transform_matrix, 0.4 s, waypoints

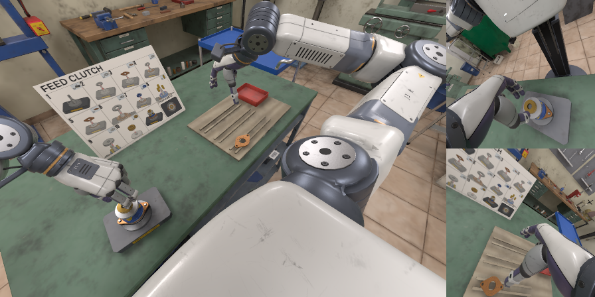R 417 -427 232, 0 0 -100, 98 -19 0, 96, tips 15 -12 123, 23 106 124, 6 106 125, -10 40 66, -21 39 60. L 399 -7 147, 0 0 -100, 84 55 0, 37, tips 15 -21 124, 24 -74 125, 6 -74 125, -10 -41 66, -21 -39 59. Base. Camera 100 -57 549, 41 -47 -78, -75 -66 0
right matrix: 0.190 0.982 0.000 0.417 0.982 -0.190 -0.002 -0.427 -0.002 0.000 -1.000 0.232; gripper: 0.096; thumb: 0.015 -0.012 0.123; index: 0.023 0.106 0.124; middle: 0.006 0.106 0.125; ring: -0.010 0.040 0.066; little: -0.021 0.039 0.060
left matrix: -0.547 0.837 0.001 0.399 0.837 0.547 -0.004 -0.007 -0.003 -0.001 -1.000 0.147; gripper: 0.037; thumb: 0.015 -0.021 0.124; index: 0.024 -0.074 0.125; middle: 0.006 -0.074 0.125; ring: -0.010 -0.041 0.066; little: -0.021 -0.039 0.059
base: 0.000 0.000 0.000

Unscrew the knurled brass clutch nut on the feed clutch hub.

right matrix: 0.199 0.980 0.008 0.418 0.980 -0.199 -0.002 -0.428 0.000 0.008 -1.000 0.231; middle: 0.005 0.106 0.125
left matrix: -0.550 0.835 0.002 0.399 0.835 0.550 -0.003 -0.007 -0.003 0.000 -1.000 0.141; gripper: 0.044; thumb: 0.015 -0.016 0.124; index: 0.024 -0.077 0.125; middle: 0.006 -0.077 0.125; ring: -0.010 -0.040 0.066
base: 0.000 0.000 -0.001
